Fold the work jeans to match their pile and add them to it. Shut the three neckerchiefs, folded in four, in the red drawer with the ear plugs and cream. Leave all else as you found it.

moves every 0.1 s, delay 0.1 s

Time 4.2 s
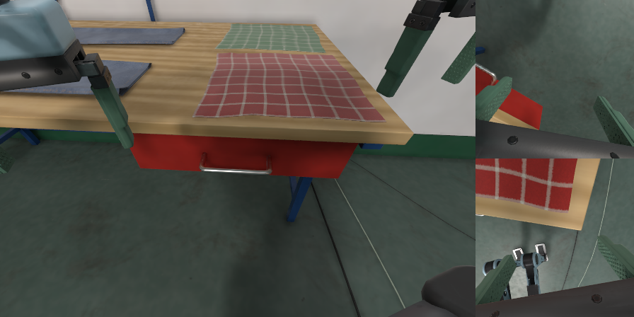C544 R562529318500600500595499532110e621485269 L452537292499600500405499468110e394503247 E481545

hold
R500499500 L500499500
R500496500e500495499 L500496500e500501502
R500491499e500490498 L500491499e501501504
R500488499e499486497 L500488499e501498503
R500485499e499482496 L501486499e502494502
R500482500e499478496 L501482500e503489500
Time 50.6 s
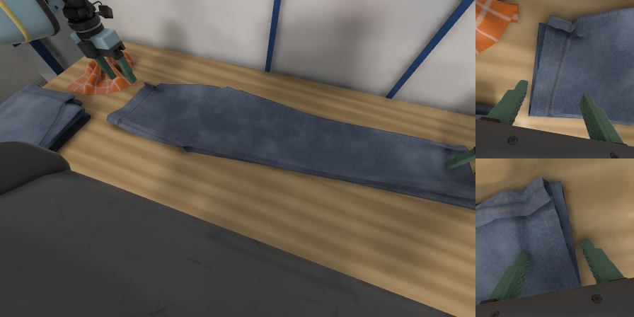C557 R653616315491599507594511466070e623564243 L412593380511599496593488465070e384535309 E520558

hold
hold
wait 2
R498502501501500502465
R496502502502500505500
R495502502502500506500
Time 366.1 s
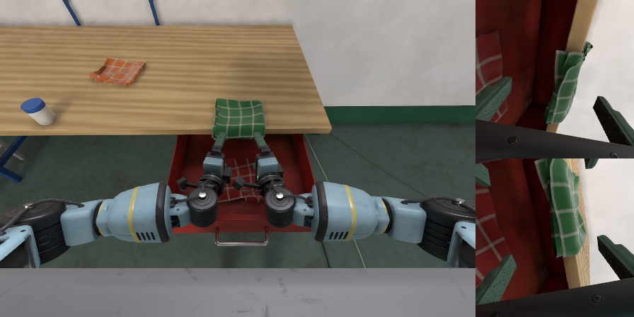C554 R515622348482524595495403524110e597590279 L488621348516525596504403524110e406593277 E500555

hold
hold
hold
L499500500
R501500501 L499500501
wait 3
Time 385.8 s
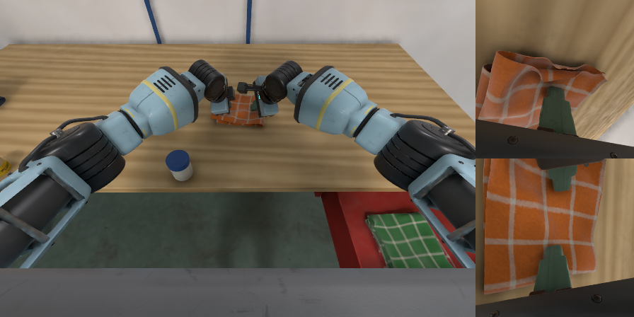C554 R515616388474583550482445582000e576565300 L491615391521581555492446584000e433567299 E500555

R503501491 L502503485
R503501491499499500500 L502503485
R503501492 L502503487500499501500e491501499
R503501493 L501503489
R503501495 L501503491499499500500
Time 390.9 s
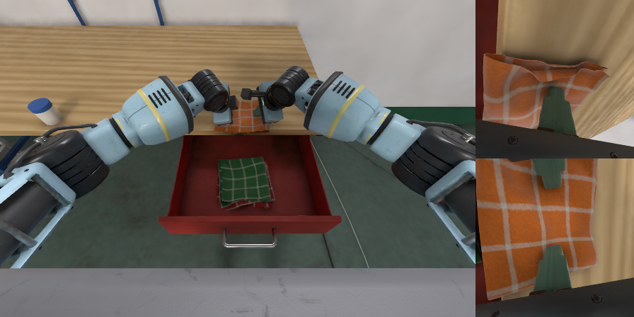C554 R517616382473583549482446582000e583566298 L492614382519581555490445583000e427569298 E500555

B498496500
hold
hold
L500500500500500500500
R500500499 L500501499
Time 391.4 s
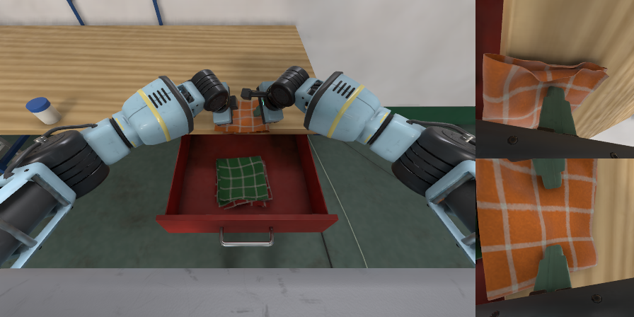C554 R517616382473583549482446582000e583566298 L493614382519581556490445583000e427569298 E500555

R500501493 L499501493
R500501487 L499502486499500500500
R500501483 L500502482
R500501485 L500502484
R500501492 L499503491
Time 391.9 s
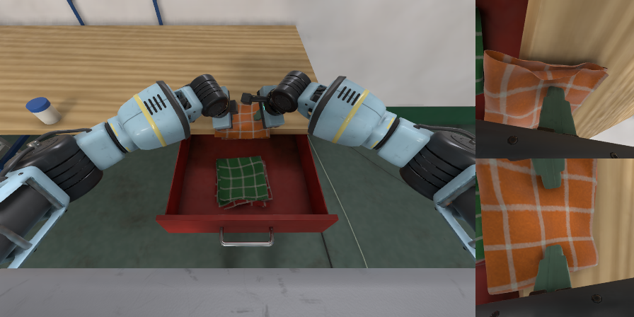C554 R517616376473583549482446582000e587568296 L492614375519581555490446583000e422571297 E500555

L500503497
hold
R500501500
hold
hold
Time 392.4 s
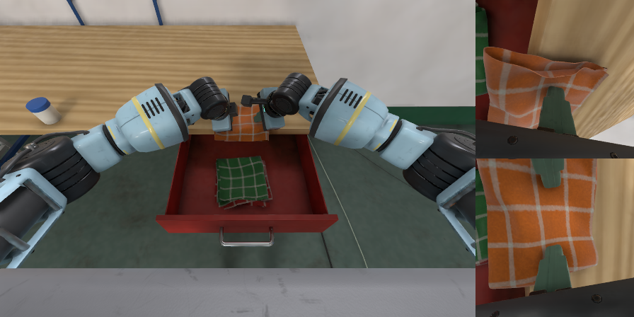C554 R517616375473583549482446582000e588568296 L492615375519581555490445583000e422571297 E500555

hold
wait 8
R500488496504502501500 L499489496502502502500
R501476492508504501500 L499477492507503504500
R501477486512505500500 L498478486512503505500
R501488479515505500500 L498489479515502505500
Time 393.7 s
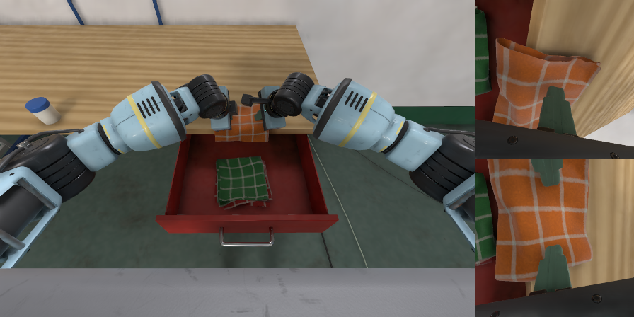C554 R518610373475579557485439578000e593567294 L492608372518577561494439579000e418570296 E500555

R501495473515504501500 L497496475515502504500
R502496471513503501500 L498498472513501504500
R501498469512503501500e513513487 L498498470512501503500
R501499471510503500500 L498499472510501503500
R501500482506502500500 L498500483506500502500e494503496
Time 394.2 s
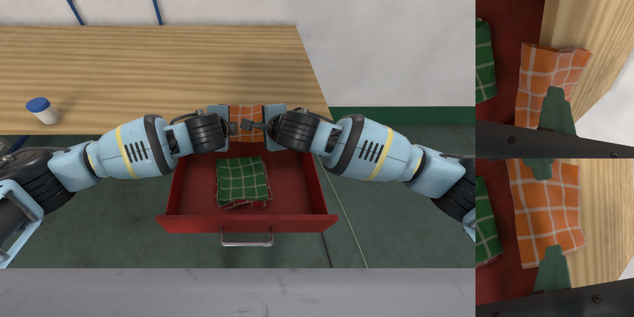C554 R518607357479561576490421561000e601575287 L491606357515561578502421561000e409576291 E500555

R500499494
R500501500 L500501500
hold
hold
hold
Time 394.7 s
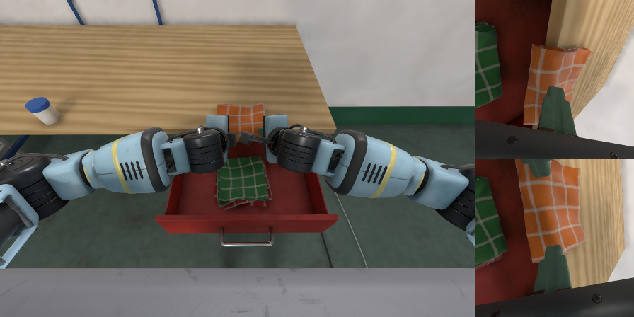C554 R518607354480559578491419558000e602576286 L491606354514558580503419559000e409576290 E500555

hold
R500501499
hold
hold
hold
R500502495503501500540 L500503494503500500540
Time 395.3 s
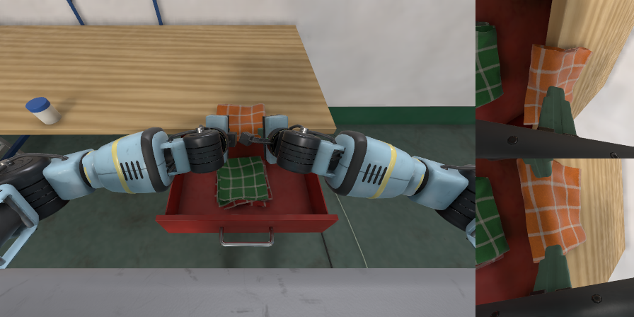C554 R518607354480559578491419558000e602576286 L491606354514559580503419559000e409576290 E500555

R501505490507501500540 L499506489507501500540
R501508487509501500540 L498508487509501501540
R501508487510502501540 L499509487510501501540
R500510490511502501540 L500510490511501500540
R500512493511502501540 L499512492512501500540
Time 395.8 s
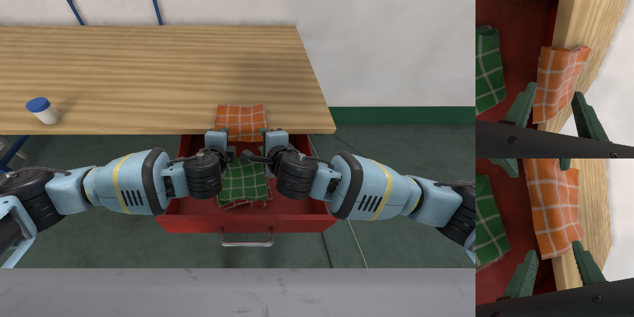C554 R519611348482545588493411544061e603584280 L490610348515545588504411545062e407582286 E500555

R500514496511502501540 L499514496511501500540
R500515498510501501535 L500516498510500500533
R500516499509501501500 L500516499509500500500
R500516499508501501500 L500516499508501499500
R500513499506500501500e497507495 L500512500506501499500
